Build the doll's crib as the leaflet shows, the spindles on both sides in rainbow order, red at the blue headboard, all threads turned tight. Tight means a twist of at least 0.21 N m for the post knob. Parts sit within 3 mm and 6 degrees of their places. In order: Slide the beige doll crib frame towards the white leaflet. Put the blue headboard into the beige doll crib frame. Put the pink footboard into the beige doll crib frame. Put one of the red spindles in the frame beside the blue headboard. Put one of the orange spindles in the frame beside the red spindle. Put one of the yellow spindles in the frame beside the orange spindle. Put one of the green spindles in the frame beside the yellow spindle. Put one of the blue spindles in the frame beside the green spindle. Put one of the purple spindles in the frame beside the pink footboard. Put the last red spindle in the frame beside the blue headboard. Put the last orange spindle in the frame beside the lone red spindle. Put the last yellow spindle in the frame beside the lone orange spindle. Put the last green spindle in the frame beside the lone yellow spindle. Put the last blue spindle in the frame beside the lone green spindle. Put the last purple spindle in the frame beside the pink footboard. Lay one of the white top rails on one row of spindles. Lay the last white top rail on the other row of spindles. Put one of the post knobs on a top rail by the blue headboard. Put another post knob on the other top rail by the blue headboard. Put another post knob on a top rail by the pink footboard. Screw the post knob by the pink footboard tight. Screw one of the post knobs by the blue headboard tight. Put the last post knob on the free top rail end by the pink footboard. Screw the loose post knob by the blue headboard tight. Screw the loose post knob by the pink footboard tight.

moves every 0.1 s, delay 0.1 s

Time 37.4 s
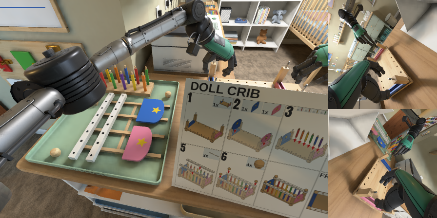C545 R615575354506596529402500520046t515516624i524577625m506578625r490540566l478539559e609530261 L544575368506595529402500519047t514484624i524423625m506423625r490460566l479461560e457539306 E511534

hold
hold
R502506498 L502505494
R504513497 L503511490
R504520497500499500500 L502519491
R502522499 L500523497
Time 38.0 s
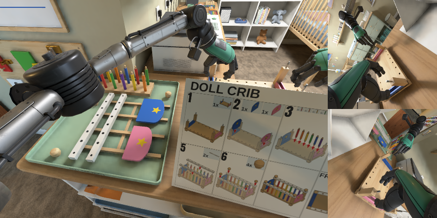C545 R616580353506596529402500519046t515516624i524577625m506578625r490540566l478539559e609533261 L545579365506595529402500519047t514484624i524423625m506423625r490460566l479461560e455541306 E511534

R500522500 L500524500
R500520500e500504499 L500523500
R500515499e501503499 L500517499
R500510499 L500512499
L500504500
